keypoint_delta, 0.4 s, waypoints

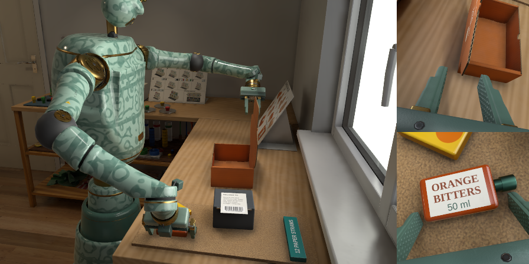R -70 583 825, 7 83 55, 99 0 -13, 110. L 243 405 1464, -8 68 -73, -100 -1 9, 40. Base. Camera 610, 0 32 95, 100 -1 0

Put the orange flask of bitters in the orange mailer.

R500500500530500495470500503 L500500500 B500500500
